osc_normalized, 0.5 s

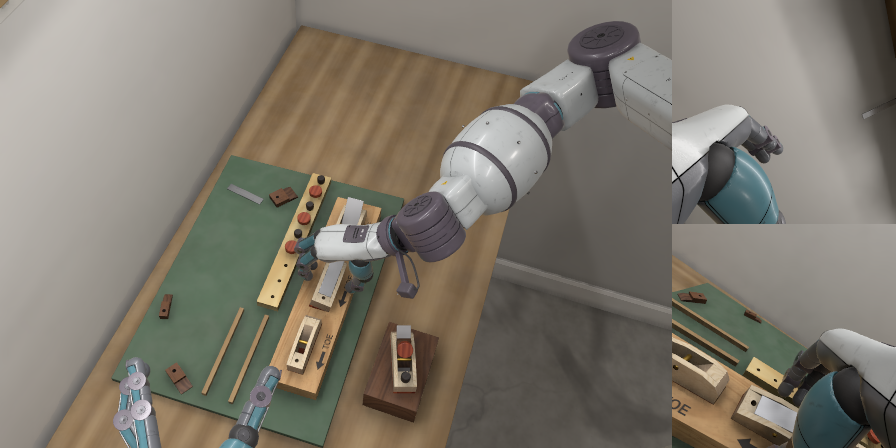R 616 -148 72, 18 1 -98, 98 8 18, 58, tips 21 19 153, 30 98 155, 6 97 154. L 610 221 428, 33 -93 17, -94 -34 1, 119, tips 22 14 152, 30 -130 154, 6 -130 154. Base. Camera 369 444 1130, 22 -54 -81, -92 -38 1

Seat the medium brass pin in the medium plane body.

[0.001, 0.000, -0.002, 0.000, 0.000, 0.000, 0.27, -0.001, 0.052, 0.000, -0.001, -0.056, 0.000, 0.000, -0.052, 0.000, 0.000, 0.000, 0.000, 0.000, 0.000, 0.000, -1.00, 0.000, 0.000, 0.000, 0.000, 0.000, 0.000, 0.000, 0.000, 0.000, 0.000, 0.000, 0.000]
